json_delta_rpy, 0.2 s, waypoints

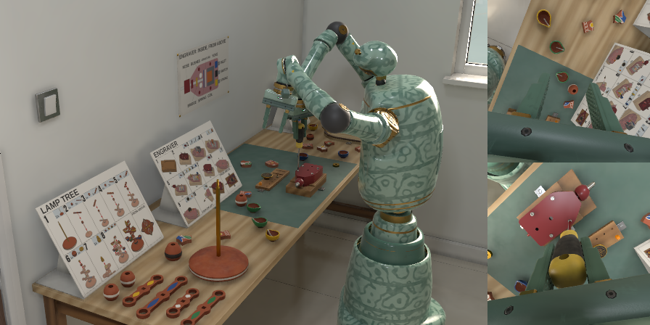R 403 -12 231, -4 3 -100, 63 78 0, 31. L 455 332 375, 20 18 -96, 98 -1 21, 48. Base. Camera 117 2371 1079, 20 -91 -38, -98 -21 1

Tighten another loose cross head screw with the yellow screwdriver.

{"right": {"position": {"x": -0.3, "y": -1.0, "z": 4.5}, "rotation": {"roll": 0.1, "pitch": -0.5, "yaw": 2.5}, "grip": 0.00}, "left": {"position": {"x": 0.7, "y": -0.3, "z": -0.1}, "rotation": {"roll": 0.0, "pitch": 0.1, "yaw": 0.0}}}
